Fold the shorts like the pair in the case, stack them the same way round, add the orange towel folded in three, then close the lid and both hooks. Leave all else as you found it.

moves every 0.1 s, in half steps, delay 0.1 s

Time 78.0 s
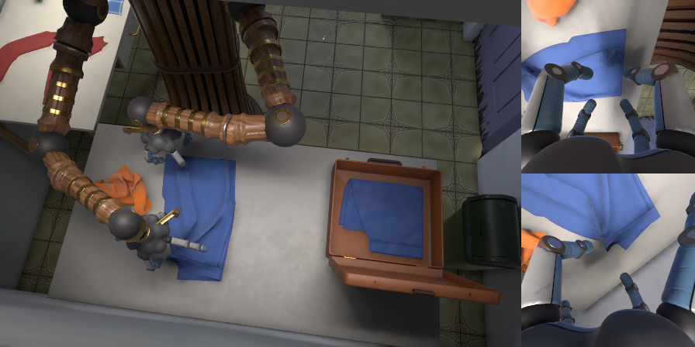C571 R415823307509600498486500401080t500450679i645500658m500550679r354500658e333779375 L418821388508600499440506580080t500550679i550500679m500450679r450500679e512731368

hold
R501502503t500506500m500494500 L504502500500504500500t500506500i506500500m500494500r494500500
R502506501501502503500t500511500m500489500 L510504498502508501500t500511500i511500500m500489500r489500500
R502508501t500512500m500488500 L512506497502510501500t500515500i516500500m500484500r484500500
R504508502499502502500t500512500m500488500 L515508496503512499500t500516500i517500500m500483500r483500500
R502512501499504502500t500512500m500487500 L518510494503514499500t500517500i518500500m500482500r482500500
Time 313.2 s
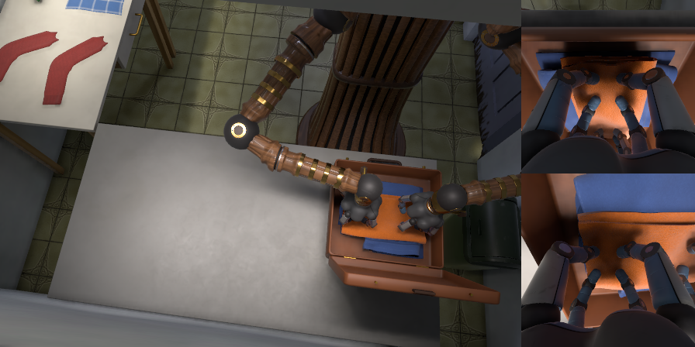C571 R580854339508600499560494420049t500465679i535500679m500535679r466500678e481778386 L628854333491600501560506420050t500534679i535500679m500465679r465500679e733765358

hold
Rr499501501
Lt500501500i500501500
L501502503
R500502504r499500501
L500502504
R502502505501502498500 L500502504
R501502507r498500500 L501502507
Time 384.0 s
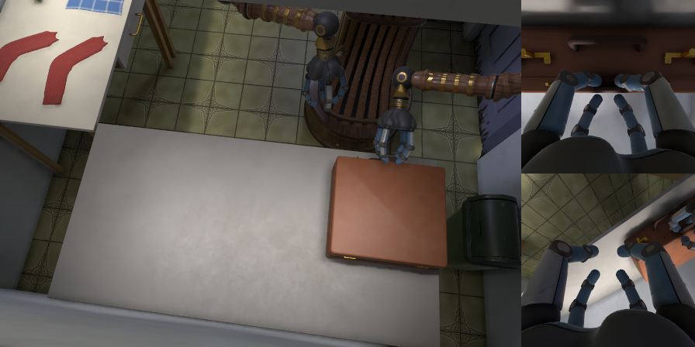C571 R553821435507590456509456411055t500463679i537500679m500537679r462500679e466779527 L611838385488549413575562524040t500530678i530499679m500470679r470500679e711762418

L501502503
L502502501
L504502502
L504504502
hold
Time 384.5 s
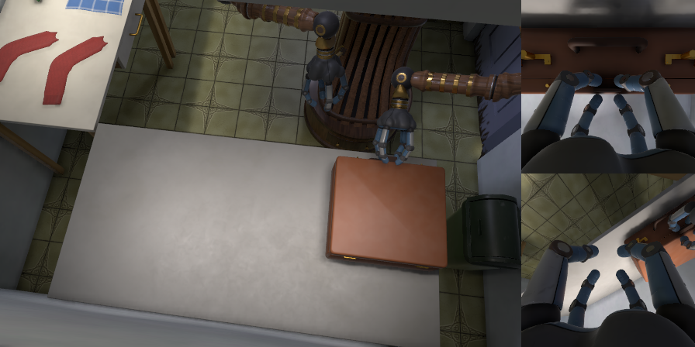C571 R553821435507590456509456411055t500463679i537500679m500537679r462500679e466779527 L611839385488548413575562524041t500529678i530500679m500469679r469499679e711762418

hold
Lm501502500r502502499
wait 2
R503502499497500501500 L501502503m502503499
R503508497496502500500 L501500503r503503499
R503512497496504500500 L502498505
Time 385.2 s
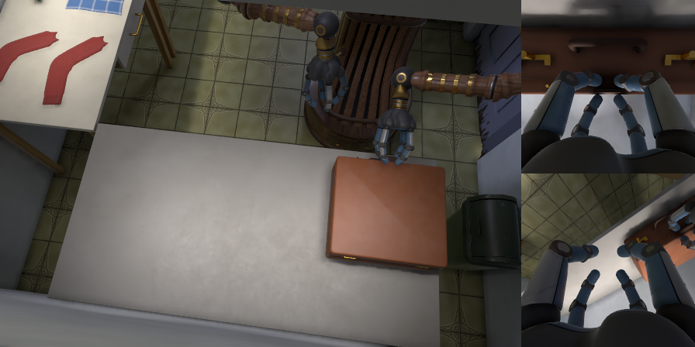C571 R553822434507589455509454412055t500463679i537500679m500537679r462500679e467780528 L611839385488548413575562524041t500529678i530500679m499469679r469499679e711762418

R503514497494504499500 L503496508
R507516494493504501500 L504496515m502503499
R508518492491504501500 L506498522
R510522491491504501500 L509500530e497506501
R510522491490506502500 L510500537e496504500
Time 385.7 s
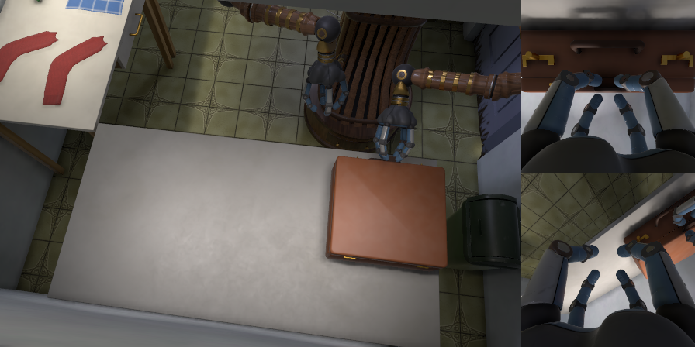C571 R553827432505586449506449414055t500463679i537500679m500537679r462500679e468785529 L612838388488549413575562524038t500529678i530500679m501472679r471501679e711763418

R513524490488506502500 L511498540m499499500r499499500e497506501
R515526489489506500500 L512498538501498503500e503514503
R516526487489506500500 L520500530504492511500e520522509
R517526486487506501500 L529506523507486520500m500499500e538528514
R519526486486506503500 L544512519509484524500
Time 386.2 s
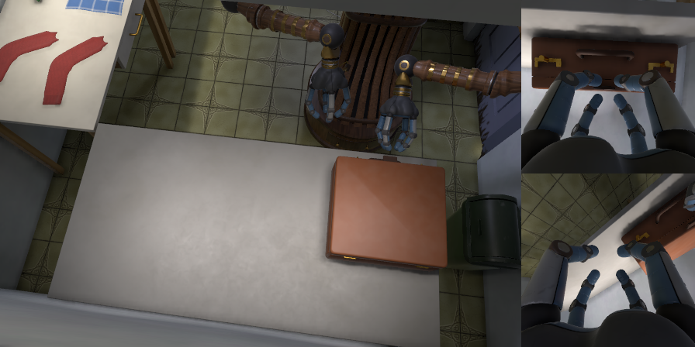C571 R557834428502581441501441419055t500462679i537500679m500537679r462500679e473794530 L616838397488550414570565528039t500529678i530500679m500471678r471501678e712766419

R521528487487506501500 L554516517509486524500
R524528484488506502500 L558518512509486524500
R525526482488508502500 L558520512509484524500e572524535
R528526481489508500500 L554522510509484524500e566520535
R529526482489506500500 L549520508508486523500
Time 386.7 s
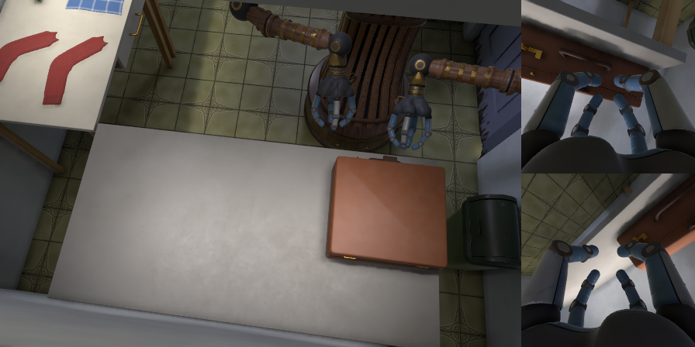C571 R562842423497573432497432427055t500462679i537500679m500537679r462500679e480805530 L630844401489555418549575544039t500529678i530500679m500471678r471501678e730774427

R529524482490506502500 L545516506507486520500
R531520483490504502500 L541516507507486518500
R533522484491504501500 L539516506507486518500
R531520483491506501500 L536514502506486518500e542512533
R530516485491506501500 L532512503506488516500
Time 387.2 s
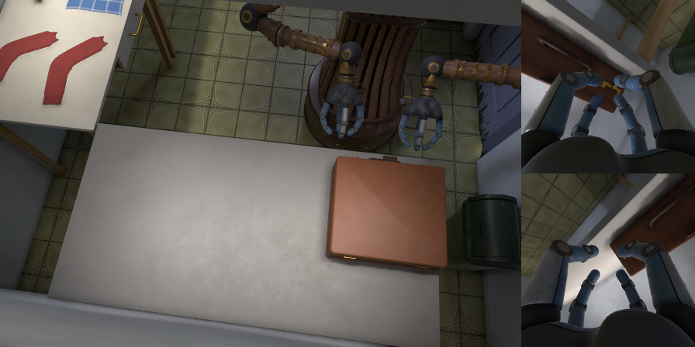C571 R571849416492567426494426434055t500462679i537500679m500537679r462500679e490817525 L643849402489559420525579555039t500529678i530500679m500471678r471501678e748781440

R530514487491504501500 L528514501505490513500
R524514489493502501500 L525512502503490512500
R522512490496502500500e520516483 L523510503504492511500
R519510491496504500500e520514485 L519508502505494509500
R516506494496502500500e518512488 L515506500503494508500
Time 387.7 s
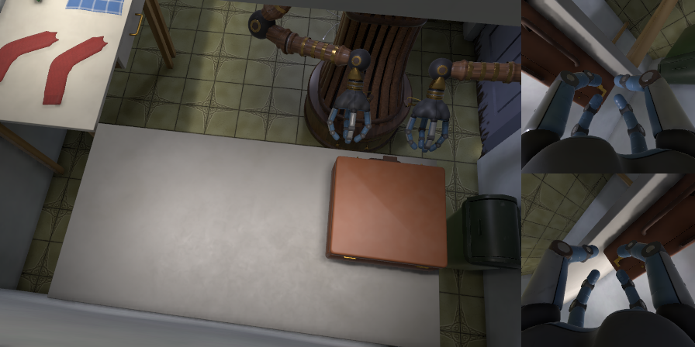C571 R577852413490563423492422438055t500462679i537500679m500537679r462500679e496822522 L649853402489562422512579560039t500529678i530500679m500471678r471501678e755783446

R510502498
hold
L499498502
R499500502
hold
hold
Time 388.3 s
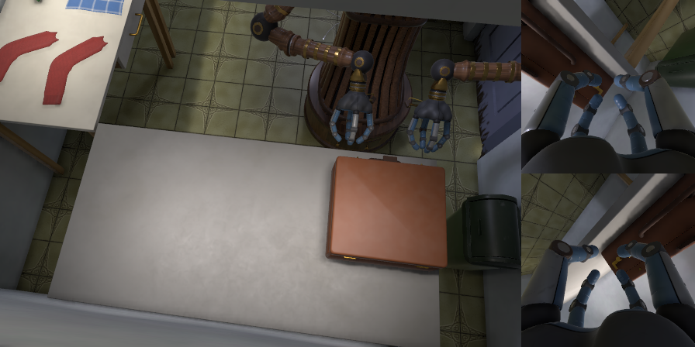C571 R579853412489562422492421439055t500462679i537500679m500537679r462500679e498823521 L650853402489562422509578561039t500529678i530500679m500471678r471501678e758784448

L499498502
R497498501 L497498501
hold
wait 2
Lt500497501i500499501m500500501r500499501
Lt500483500i499498504m499505501r504498501
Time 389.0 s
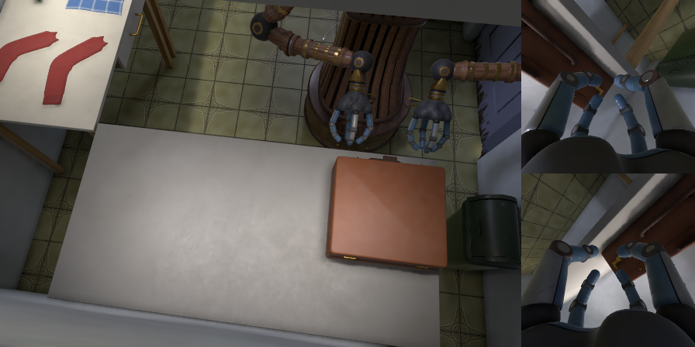C571 R578853412489562422492421439055t500462679i537500679m500537679r462500679e498823521 L650853402489562422509578561039t500529678i530500679m500471678r471501678e758784448

Lt500461492i501496508m499497508r497498508
Lt500450482i502496508m499492511r492497511
Lt500462482i501497505m499499507r499498506
Li501498503m500498503r503498502
Lt500493494i499499501m500504500
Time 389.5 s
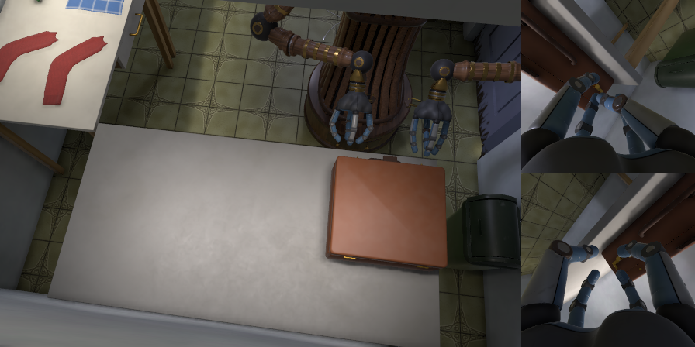C571 R578853412489562422492421439055t500462679i537500679m500537679r462500679e498823521 L650853402489562422509578561000t500475663i533495689m499465690r466497689e758784448

Lt500498499i497500499m500504499r503500499
Lt500505504i487502489m500515489r509501490
Lt500513510i495504471m501508471r504503471
Lt500526517i505504452m501499451r499503453
Lt500523515i513503460m501495455r488502457
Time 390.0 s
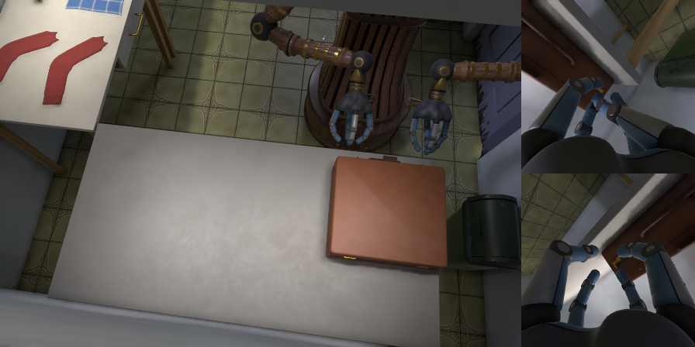C571 R578853412489562422492421439055t500462679i537500679m500537679r462500679e498823521 L650853402489562422509578561000t500475663i520497676m499472681r479498676e758784448

Lt500522513m501501464r487501475
Lt500506502i507501494m500496491
Lt500505502i504500496m500497496r496500497
Lt500504503i502500496m500499496
Rt500504500i500501501m500500501r501500501 Lm500500496
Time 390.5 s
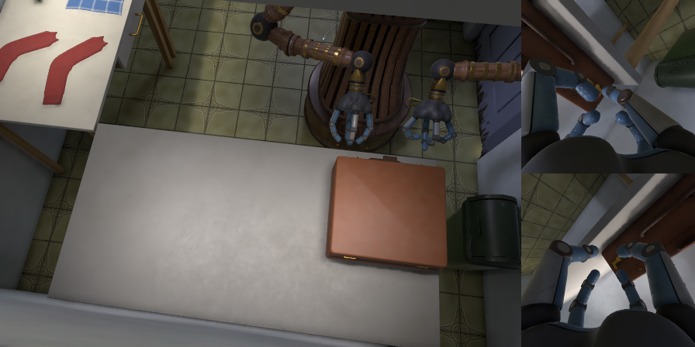C571 R578853412489562422492421439055t500462679i537500679m500537679r462500679e498823521 L650853402489562422509578561013t500498677i533500635m500466636r466500633e758784448

Rt500518500i498502504m500494501r503501504
Rt500541495i503503509m499496507r501502508
Rt500554485i501504509m499496509r505503508
Rt500545481i494504504m499497507r505503505
Ri493502501
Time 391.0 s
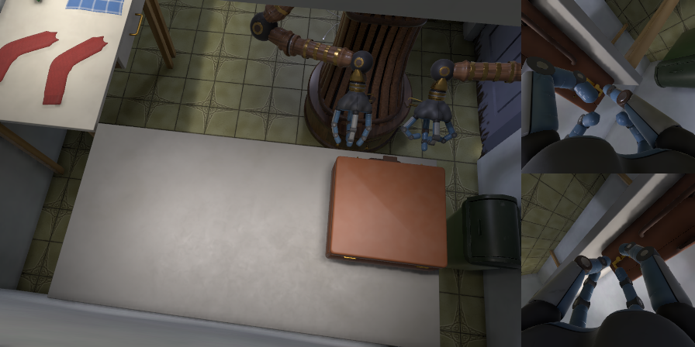C571 R578853412489562422492421439003t500512672i540504689m499535688r463502689e498823521 L650853402489562422509578561015t500500679i534500632m500466632r466500632e758784448

Rt500511491i494501500r505501500
Rt500502498i496500499m500497499r504500499
Rt500495504i486498488m500487490r507499490
Rt500491507i494496470m501493471r505497471
Rt500477515i501496453m501502452r496497452
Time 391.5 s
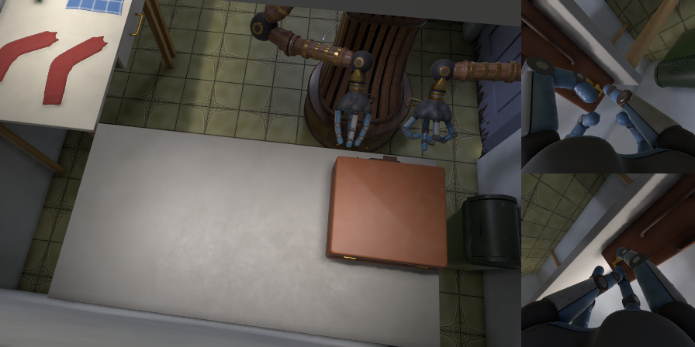C571 R579853412489562422492421439000t500525663i522504681m499528685r476503683e498823521 L650853402489562422509578561015t500500679i534500632m500466632r466500632e758784448

Ri513497457m501504455r489498460
Rt500477514i511499479m501495462
Rt500491504i507499495m500504487r493500494
Rt500495502i505500497m500504496r496500496
Rt500497502m500502498r498500496
